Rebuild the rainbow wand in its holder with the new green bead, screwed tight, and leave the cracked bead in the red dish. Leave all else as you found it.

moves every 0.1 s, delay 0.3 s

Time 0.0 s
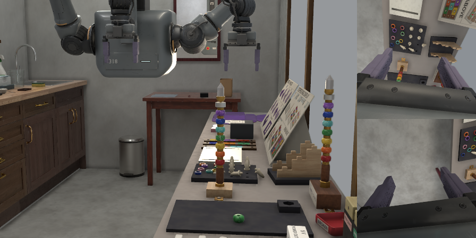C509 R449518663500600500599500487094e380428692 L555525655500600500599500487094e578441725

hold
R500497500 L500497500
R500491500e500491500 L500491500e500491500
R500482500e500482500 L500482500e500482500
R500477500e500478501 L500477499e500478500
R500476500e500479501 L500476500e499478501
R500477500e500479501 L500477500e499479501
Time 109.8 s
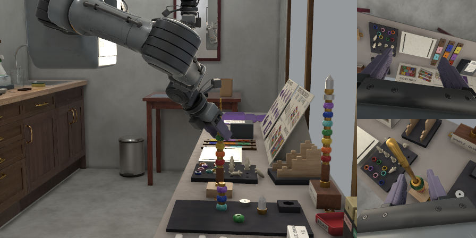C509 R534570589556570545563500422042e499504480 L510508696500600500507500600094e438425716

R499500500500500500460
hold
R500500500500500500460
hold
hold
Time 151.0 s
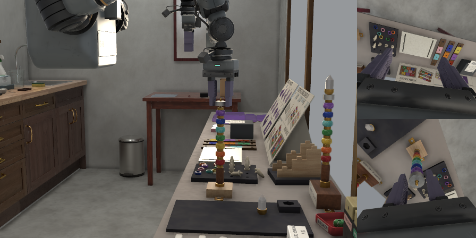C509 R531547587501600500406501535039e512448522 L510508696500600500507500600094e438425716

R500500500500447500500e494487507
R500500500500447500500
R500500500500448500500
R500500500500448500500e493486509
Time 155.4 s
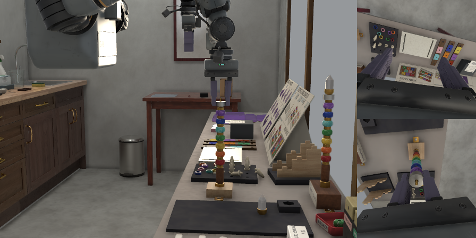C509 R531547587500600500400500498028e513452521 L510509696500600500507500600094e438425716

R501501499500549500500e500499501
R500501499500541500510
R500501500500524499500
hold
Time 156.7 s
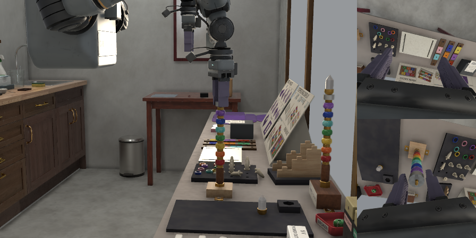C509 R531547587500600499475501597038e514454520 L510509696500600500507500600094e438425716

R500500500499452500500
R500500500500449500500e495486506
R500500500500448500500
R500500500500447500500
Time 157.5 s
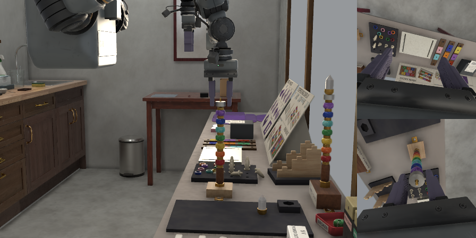C509 R531547587500600500400500504038e511446523 L510509696500600500507500600094e438425716

R500500500500447499500e493486509
R500500500500447499500
R499500500500448500500e492486511
R500500500500448500500
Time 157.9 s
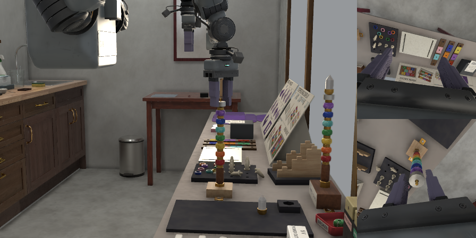C509 R532547587500600500428500431038e508440526 L510508696500600500507500600094e438425716

R500499500500448500500
R500500500500448500500e491488512
R500500500500448500500
R500500500500448500500e494493507
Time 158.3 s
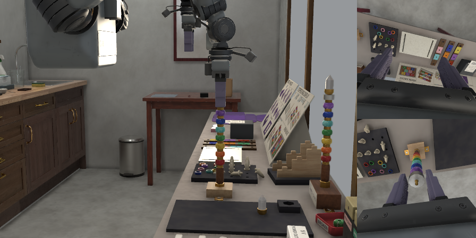C509 R531547587500600500500500400038e505434530 L510509696500600500507500600094e438425716

R500500500500447499500e497496504
R500500500500447499500e500500500
R500500500500448500500e500500500
R500500500500448500500e500500500
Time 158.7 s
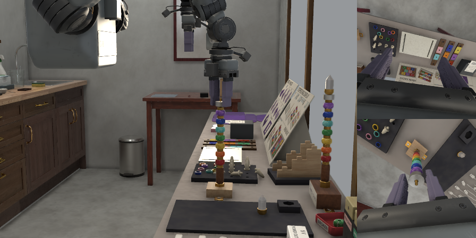C509 R531547587500600500572500431038e501429535 L510509696500600500507500600094e438425716

R500499500500448500500e500501499
R500500500499448500500e499500501
R500500500500449500500e501501500
R500500500500457500500
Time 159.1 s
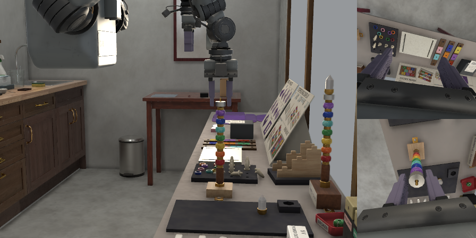C509 R531547587500600500600500505038e501429535 L510509696500600500507500600094e438425716

R501500500500469500462
R500500500
R500500500500504500500
R500500500500522500500
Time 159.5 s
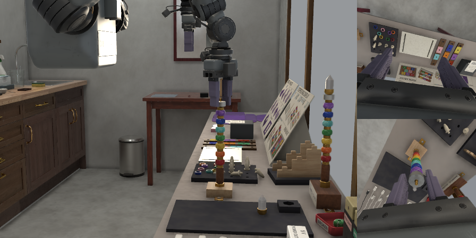C509 R531547587500600500577500564038e501428535 L510508696500600500507500600094e438425716

R500500500500536500500
R500500500500545500500
R500500500500551500500
R500500500501554500500
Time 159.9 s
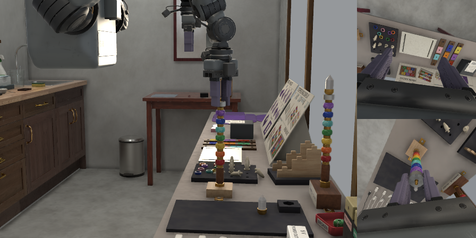C509 R531547587500600500583500556029e501429535 L510509696500600500507500600094e438425716

R500500500501555500500
R500500501500555500500
R500500501500554500500
R500500500501554500500e506512491
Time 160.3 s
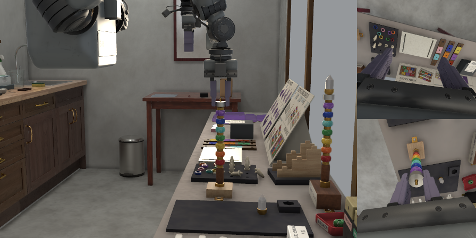C509 R531547587500600500598500480028e505434530 L510509696500600500507500600094e438425716

R500500500501554500500
R501500501501554500500
R501500500501554500500
R501500500501554499500e505512493
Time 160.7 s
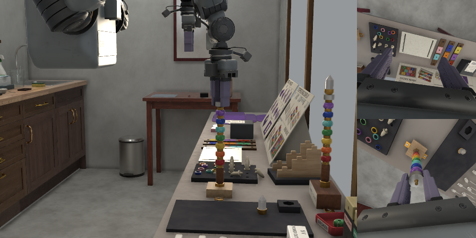C509 R531547587500600500551500414028e509441526 L510509696500600500507500600094e438425716

R500500500500554499500
R501500501500554499500
R501500500500555499500
R501500500500554499500e503510495
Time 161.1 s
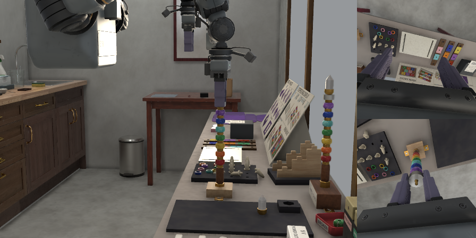C509 R531547587500600500471500404028e511447522 L510508696500600500507500600094e438425716

R501500500500554499500e500500499
R501500500500554499500e500500499
R500500500500554499500e500500500
R500500500500555499500e500500500
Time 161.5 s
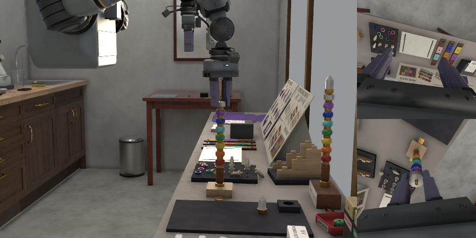C509 R531547587500600500409500458028e513453520 L510509696500600500507500600094e438425716

R500500500500555499500e500500500
R501500500500554500500e499498501
R501501499500553500500
R500501500500549499500e502507498
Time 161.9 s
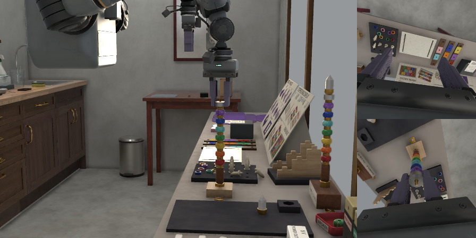C509 R531547587500600500408500539028e513453520 L510509696500600500507500600094e438425716

R500501500500541499510
R500500500500524500500
R500500499500508500500
hold
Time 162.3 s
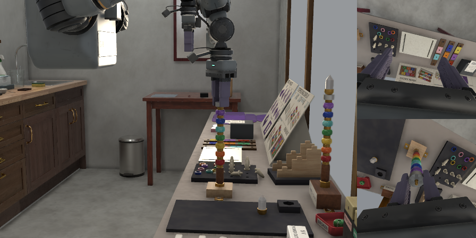C509 R531547587500600500461500592028e514454520 L510508696500600500507500600094e438425716

R500500500
hold
hold
hold
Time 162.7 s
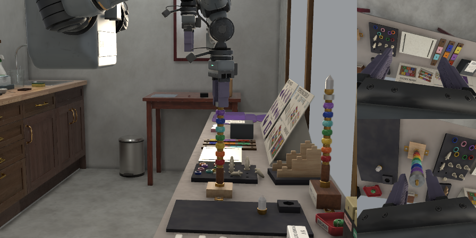C509 R531547587500600500475500597038e514456519 L510509696500600500507500600094e438425716

R500500500500488500500
R500500500499474500500
R500500500499461500500e497489505
R500500500500452500500
R500500500500449500500
R500500500500448500500e495485505
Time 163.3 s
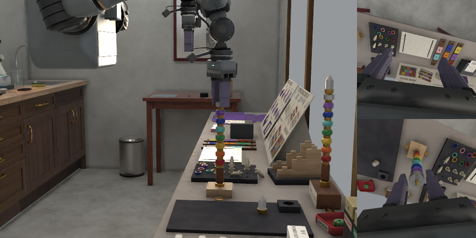C509 R531547587500600500456500590038e514455520 L510509696500600500507500600094e438425716

R500500500500447500500
R500500500500448500500
R500500500500448500500e495487506
R500500500500448500500
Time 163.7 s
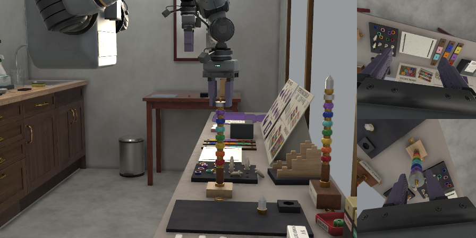C509 R531547587500600500406500534038e512449522 L510508696500600500507500600094e438425716

R500500500500448500500
R500500500500447500500e493486508
R500499500500447500500
R500499500500448500500
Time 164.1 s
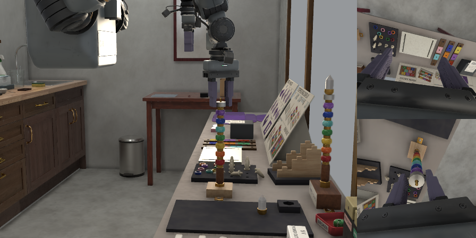C509 R532547587500600500410500456038e510443524 L510508696500600500507500600094e438425716

R499500500500448500500e492487510
R500500500500448500500
R500500500500448500500
R500500501500448500500
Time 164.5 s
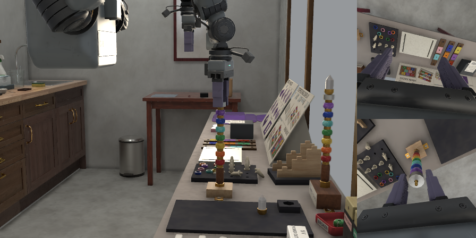C509 R531547587500600500470500404038e507437528 L510509696500600500507500600094e438425716

R500500500500447500500e490487513
R500500500500448500500
R500500500500448500500e496495505
R500500500500448500500e501501499
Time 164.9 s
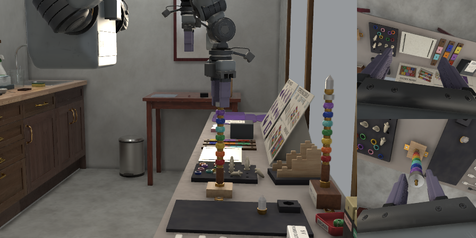C509 R531547587500600500549500413038e503432532 L510509696500600500507500600094e438425716

R501500500500448500500e500500499
R500500500500447500500e501500499
R500500500500447500500e500499500
R500500500500450500500e500500500
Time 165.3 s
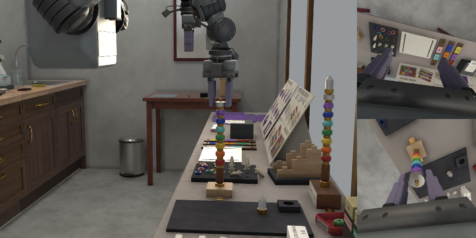C509 R531547587500600500597500475038e501429535 L510508696500600500507500600094e438425716

R500500500500458500500
R500499500500469500462e502503497
hold
R500500500500503500500
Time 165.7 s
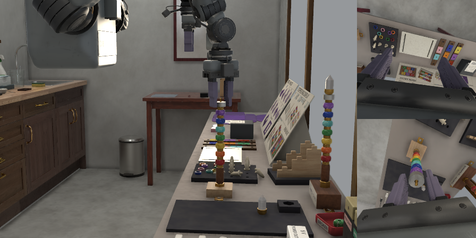C509 R531547587500600500586500552038e501429535 L510509696500600500507500600094e438425716

R500501500500522500500
R500501500500536500500
R500500500500546500500
R500500500500552500500
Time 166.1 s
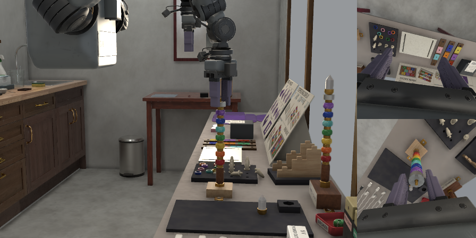C509 R531547587500600500571500571038e502430534 L510509696500600500507500600094e438425716

R500500500500554500500
R500500500500554500500
R500500500500554500500
R500500500501554500500e506512491
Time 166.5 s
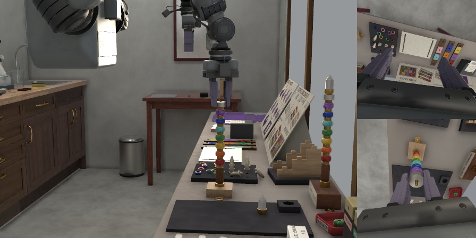C509 R531547587500600500599500511029e505435530 L510509696500600500507500600094e438425716

R500500500501554500500
R500500500500554500500
R501500500500555500500
R501500500501554500500e505513494
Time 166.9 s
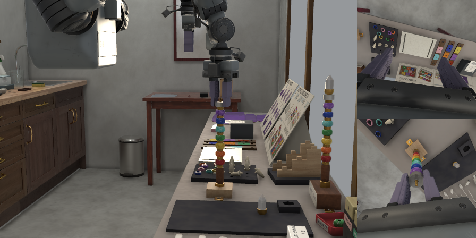C509 R531547587500600500575500434029e509441526 L510509696500600500507500600094e438425716

R500500500500554499500
R500500500500554499500
R501500500500554499500
R501500500500554500500e503508497
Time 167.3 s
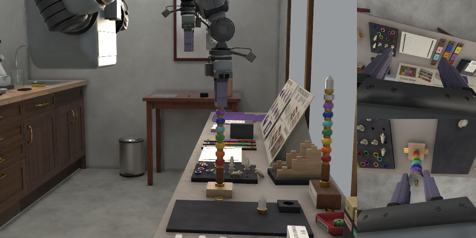C509 R531547587500600500501500400029e511447523 L510509696500600500507500600094e438425716

R500500500500555499500e500499500
R500500500500554499500e500500499
R500500500500554499500e499498500
R501500500500555499500e500500500
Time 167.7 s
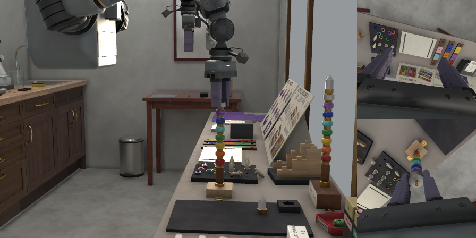C509 R531547587500600500427500432029e513453521 L510508696500600500507500600094e438425716

R501500500500554499500e500500500
R501500500500554499500e500499500
R501500500500555499500
R500500500500554499500e500500500
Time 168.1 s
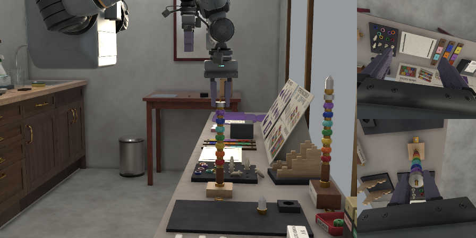C509 R531547587500600500400500509029e513453520 L510509696500600500507500600094e438425716

R500500500500548499500e499497501
R501500500500540499510
R501500500500524500509
hold
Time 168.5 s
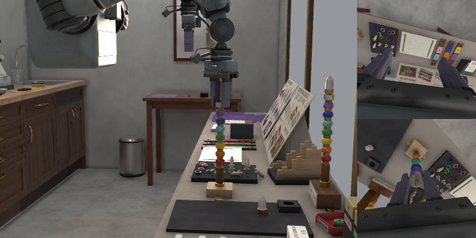C509 R531548587500600500440500580029e514453520 L510509696500600500507500600094e438425716

R500500500500501499500
hold
hold
hold
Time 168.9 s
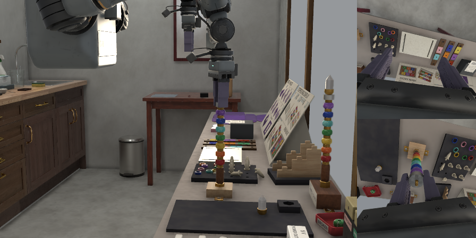C509 R531548587500600500475500597030e514455520 L510509696500600500507500600094e438425716

hold
R500500500499488500500
R500500500499474500500e498492504
R500500500500461500500
R500500499500452501500e496488504
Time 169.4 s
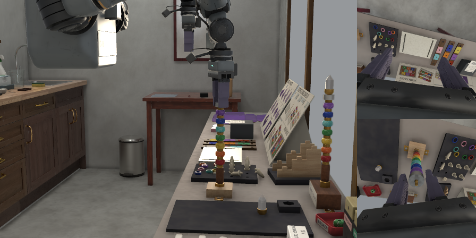C509 R531548587501600500472500596038e514455520 L510509696500600500507500600094e438425716

R500500500500449501500
R500500500500448500500e495486506
R499500500500447500500
R500500500500447500500
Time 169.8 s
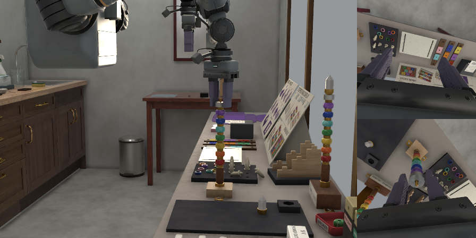C509 R532548587500600500421500561038e513451521 L510509696500600500507500600094e438425716

R500500500500448500500e494486507
R500499500500448500500
R500499500500447500500
R500500500500447500500e493486509
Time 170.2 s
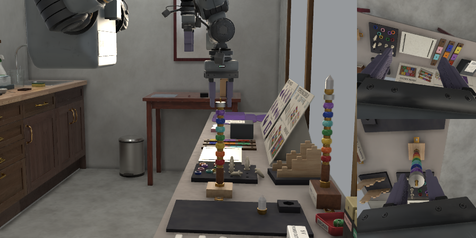C509 R531548587500600500401500484038e511445524 L510509696500600500507500600094e438425716

R500500500500448500500
R500500500500448500500
R500500500500448500500e491487510
R500499501500448500500
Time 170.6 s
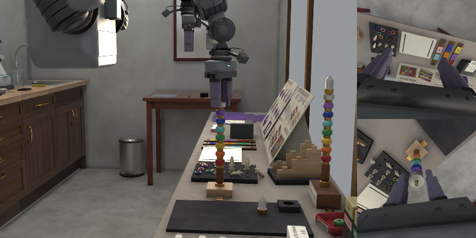C509 R531548587500600499444500417038e508439527 L510508696500600500507500600094e438425716

R500499500500448500500
R500500500500447500500e491487512
R500500500500447500500e494491509
R500500500500448500500e497496504
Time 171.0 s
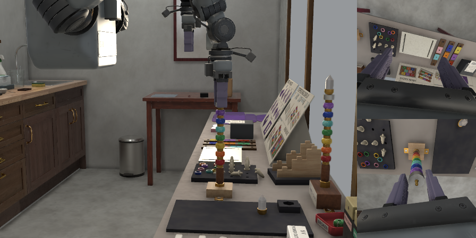C509 R531547587500600500520500402038e504433532 L510509696500600500507500600094e438425716

R500500500500448500500e500501499
R500500500500448500500e500500500
R500500500500448500500e500500500
R500500500500448500500e501501499
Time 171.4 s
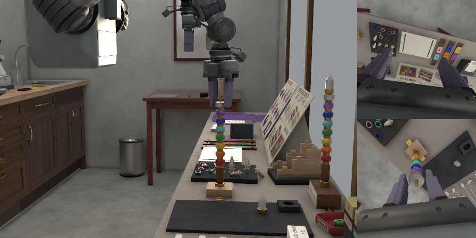C509 R531547587500600500585499447038e501429535 L510509696500600500507500600094e438425716

R500500500500448500500e499500501
R500499500500449500500e500501500
R500500500499457500500
R500500500500469500462
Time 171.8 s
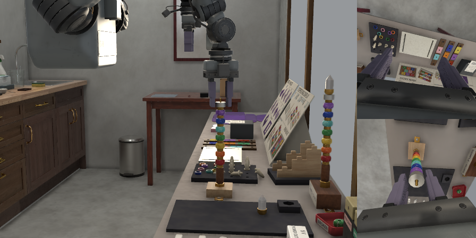C509 R531547587500600500597500524038e501429535 L510509696500600500507500600094e438425716

R500500500
R500500499500503500500
R500500500500521500500
R500500500500536500500
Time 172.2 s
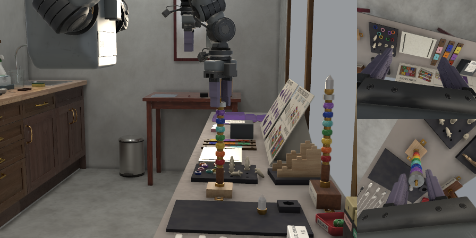C509 R531547587501600500569500573038e500428536 L510508696500600500507500600094e438425716

R500500500500546500500
R500500500500552500500
R500500500500554500500
R500500500500554500500
